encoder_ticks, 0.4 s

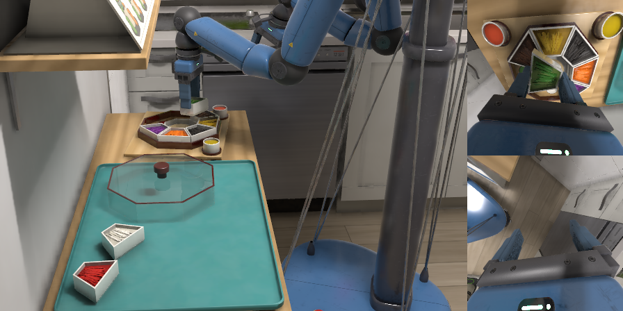R joints 12 -22 136 0 -93 108, 359 -275 917, 35 -8 -93, 81 -48 34, 94. L joints -21 16 93 0 -109 17, 497 58 883, -1 0 -100, 6 100 0, 56. Torso joints 716. Base. Camera -9 1533 1479, 22 -87 -44, -97 -25 0
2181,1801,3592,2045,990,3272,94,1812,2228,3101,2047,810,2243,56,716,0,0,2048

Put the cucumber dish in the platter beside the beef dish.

2180,1800,3594,2045,990,3273,94,1766,2329,2937,2052,878,2445,48,717,0,0,2048
